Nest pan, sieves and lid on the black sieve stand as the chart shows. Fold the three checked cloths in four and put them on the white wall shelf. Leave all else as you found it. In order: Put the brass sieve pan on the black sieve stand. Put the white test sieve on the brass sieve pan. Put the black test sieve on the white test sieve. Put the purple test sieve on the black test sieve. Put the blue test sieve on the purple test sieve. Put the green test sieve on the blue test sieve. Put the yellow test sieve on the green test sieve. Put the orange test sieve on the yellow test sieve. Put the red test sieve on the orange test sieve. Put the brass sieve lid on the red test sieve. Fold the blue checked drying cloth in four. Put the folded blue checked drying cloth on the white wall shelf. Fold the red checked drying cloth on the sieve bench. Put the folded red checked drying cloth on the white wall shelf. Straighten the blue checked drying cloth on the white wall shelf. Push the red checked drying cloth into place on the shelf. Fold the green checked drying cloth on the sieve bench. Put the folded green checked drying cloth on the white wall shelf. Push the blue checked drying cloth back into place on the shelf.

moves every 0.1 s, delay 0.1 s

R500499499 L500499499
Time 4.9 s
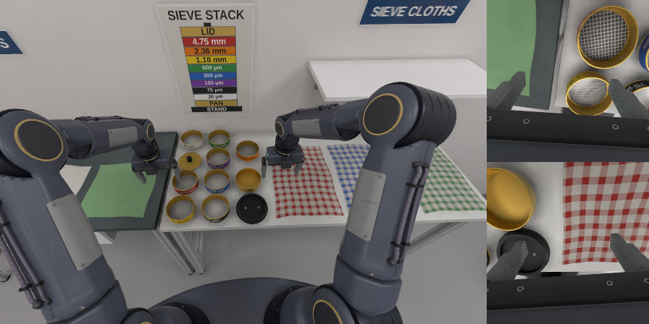C551 R532663367500600500599500512110e559555312 L426663360500600500599500512110e421557298 E494550

R504499496 L506499495
R510499492 L514499490
R518499487500501500500 L525498484500501500500
R524498483 L534498478
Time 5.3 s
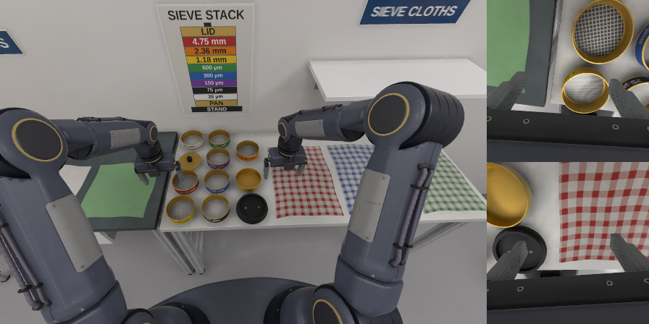C551 R535663365500600500599500511110e560554310 L430663358500600500599500511110e422556297 E494550

R527498480500501500500 L538498475500501500500
R528498479500502500500 L538498475500502500500
R527498480 L538498475
R527498480500501500500 L539498475500501500500
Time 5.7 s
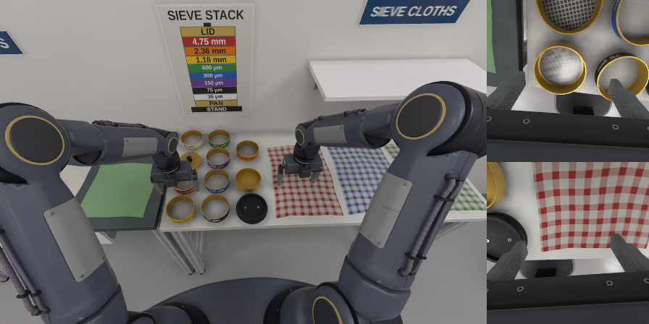C551 R547663357500600500600500509110e566551304 L447663348500600500600500509110e428551293 E494550

R527498480500501500500 L538498475500501500500
R527498480500502500500 L538498475
R526498480 L538498475500501499500
R527499480500501500500 L538498475500502499500
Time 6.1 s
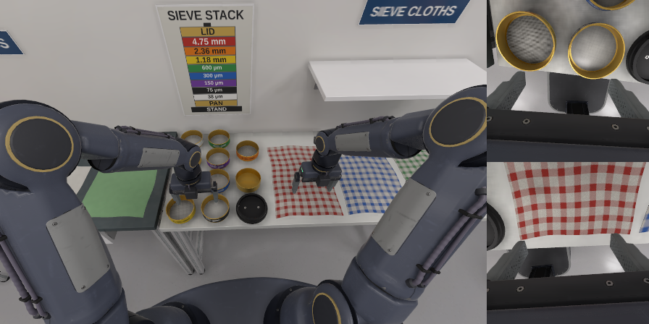C551 R560662347500600500600500507110e573547294 L466662336500600500600500508110e438547289 E494550

R527499480500501500500 L538498475500502500500
R526498479500501500500 L538498475
R526497480500501499500 L538499475500501500500
R527498480500502499500 L538499475500502499500
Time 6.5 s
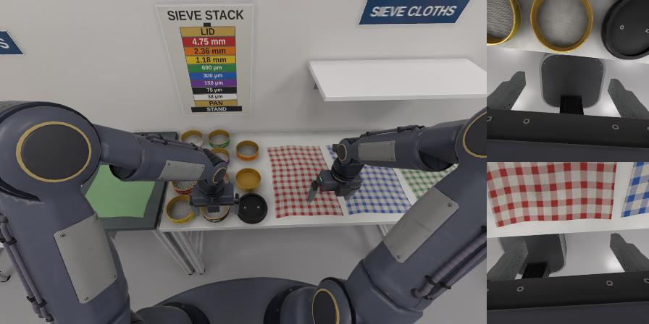C551 R570662340499600500600501506110e576545288 L480662327499600500600501506110e444545287 E494550

R527498480 L537498475
R526498480500501500500 L537498475500501500500
R522498482500501500500 L533498478500501500500
R516499487 L524499484
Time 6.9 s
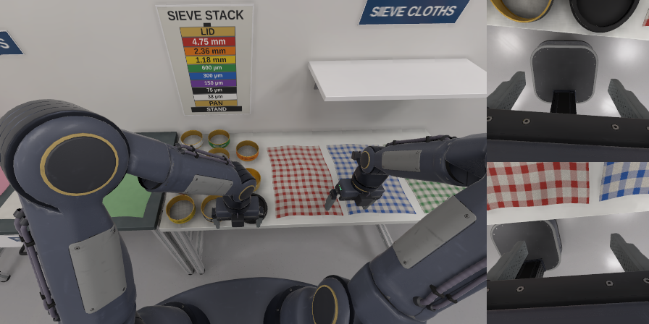C551 R582661332500600500600500504110e578543281 L497661316499600500600501504110e454544285 E494550

R509498493 L512499491
hold
L500500498
hold
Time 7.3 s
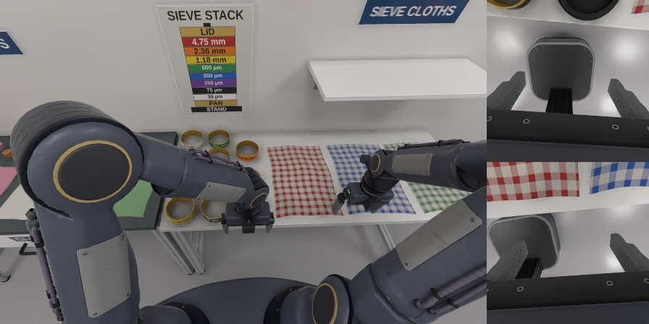C551 R586661329500600500600500503110e579543278 L502661313500600500600500503110e459544284 E494550

hold
L499499499
hold
R499499498 L498498499
hold
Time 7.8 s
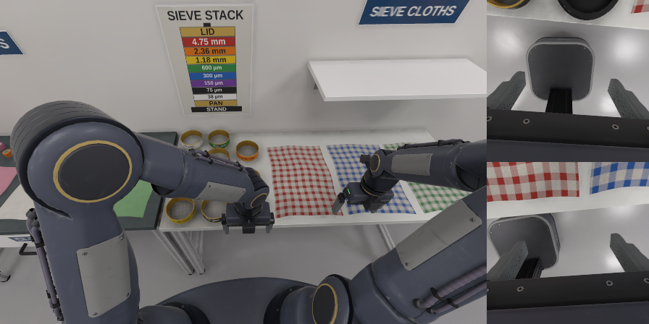C551 R586661329500600500600500503110e579543278 L502661313500600500600500503110e459544284 E494550

hold
R499499499
B505499500
B516495500
B531491500
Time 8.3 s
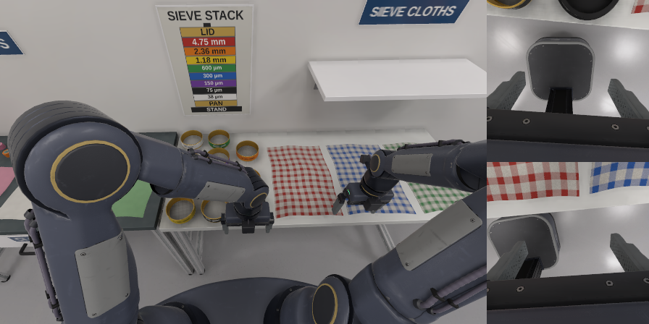C551 R586661329500600500600500503110e579543279 L502661313500600500600500503110e458544285 E494550

B543487500
B549485500
B551485500
B545487499
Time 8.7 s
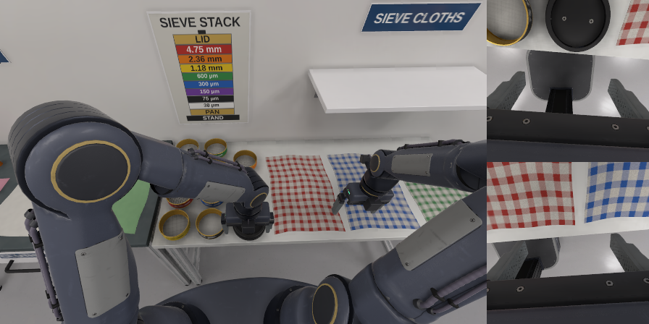C551 R586661329500600500600500503110e579543281 L502661313500600500600500503110e459544287 E494550

B535490500
B521494500
hold
R499498497 L499499497
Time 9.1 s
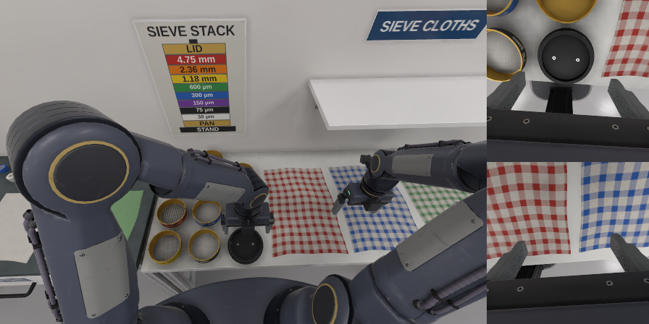C551 R586661328500600500600500503110e579542276 L502661312500600500600500503110e458543282 E494550

hold
hold
hold
hold
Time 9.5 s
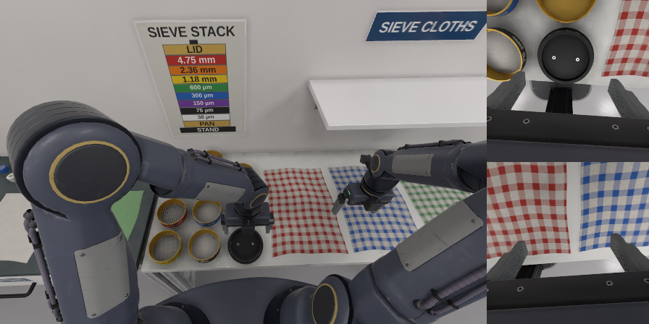C551 R586661329500600500600500503110e579543278 L502661313500600500600500503110e458544284 E494550

hold
L498502508
L496504519
L494507529
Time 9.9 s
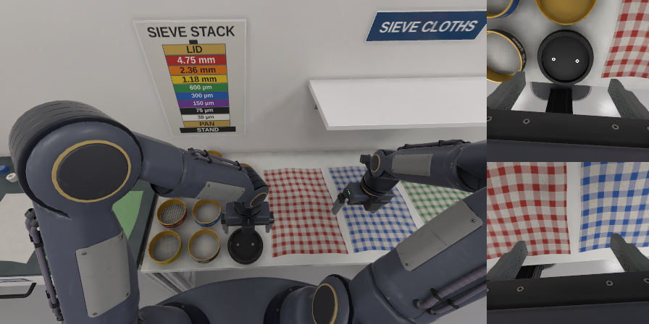C551 R586661329500600500600500503110e579543278 L502661315500600500600500503110e458544285 E494550

L494508536
L494510539
L494512537
L494519531
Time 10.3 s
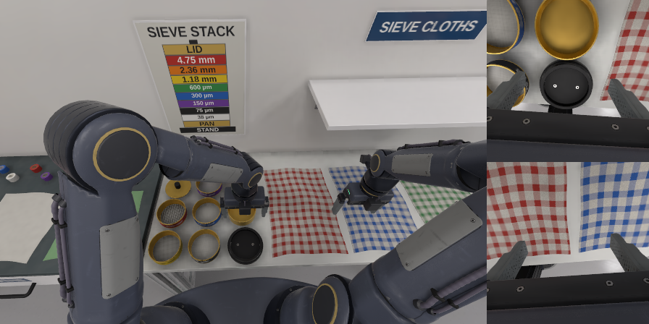C551 R586661329500600500600500503110e579543278 L499666332500600500600500503110e459552296 E494550

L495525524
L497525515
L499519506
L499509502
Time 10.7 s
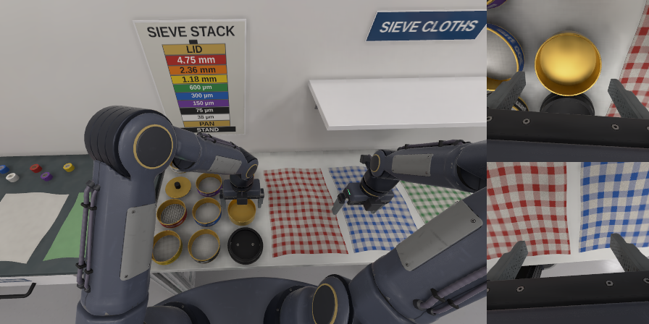C551 R586661329500600500600500503110e579543278 L498676341500600500600500503110e461559304 E494550

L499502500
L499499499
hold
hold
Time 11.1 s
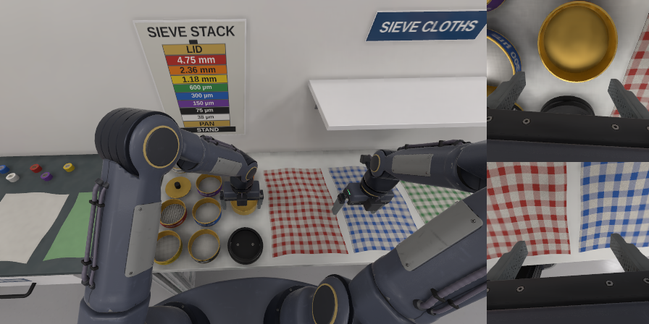C551 R586661329500600500600500503110e579543278 L498677341500600500600500503110e462560304 E494550

L500500504
L501502511
L502503517
L503503520
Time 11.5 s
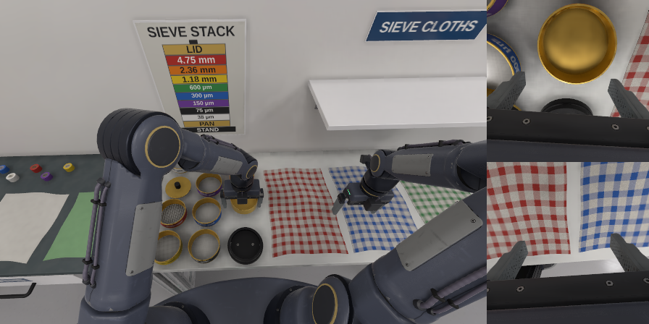C551 R586661329500600500600500503110e579543278 L498678345500600500600500503110e462562307 E494550

L503502517500501499500
L502502511
L500501505500500500500
hold
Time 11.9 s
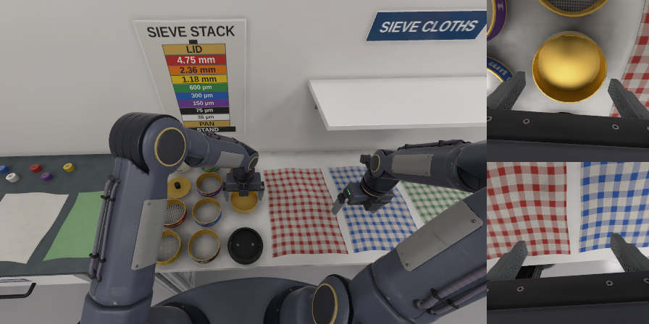C551 R586661329500600500600500503110e579543278 L499679351501600500600499502110e462565309 E494550

hold
L500502501
L500507503501500500500
L499512503
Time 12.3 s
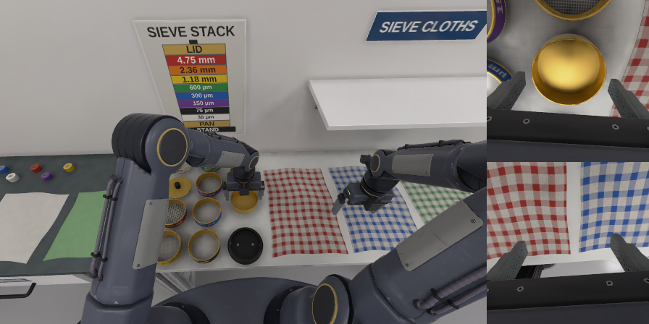C551 R586661329500600500600500503110e579543278 L500680352500600500600500503110e463566310 E494550

L499515501
L499514499
L500509499
hold
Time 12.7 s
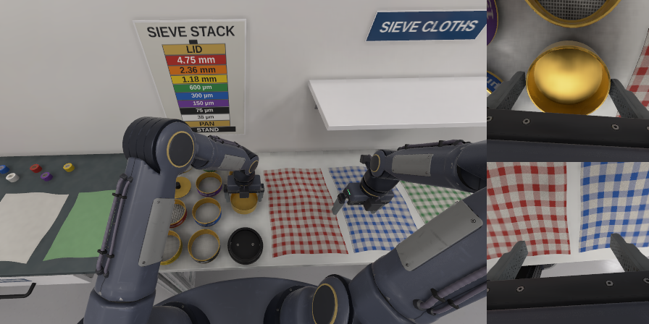C551 R586661329500600500600500503110e579543278 L500686353500600500600500503110e464570312 E494550

hold
L499499499
hold
L499499499500500500486
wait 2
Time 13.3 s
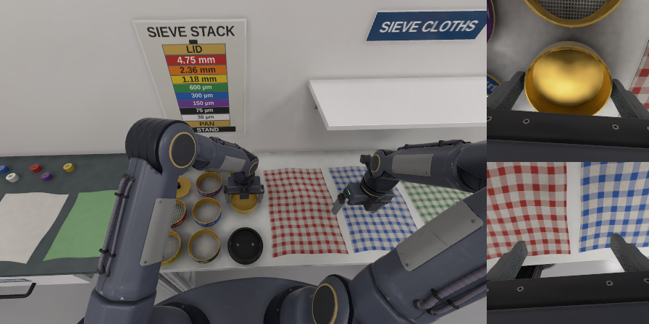C551 R586661329500600500600500503110e579543278 L500687353500600500600500503110e465571312 E494550

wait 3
L500500499500500500490
L500500499500500500490
L499500499500500500490
hold
hold
L499491499
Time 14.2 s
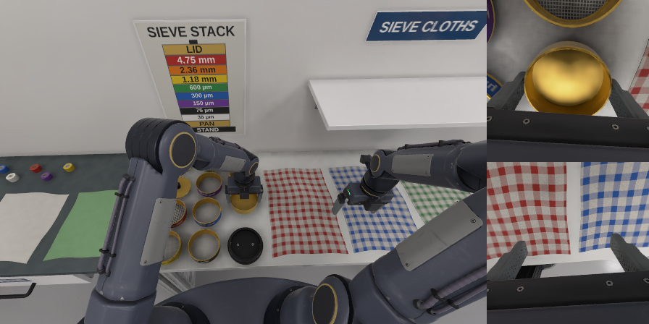C551 R586661329500600500600500503110e579543278 L500687353500600500600500503102e465571313 E494550

L499482498
L500474494
L500471488
L500479479500499500500
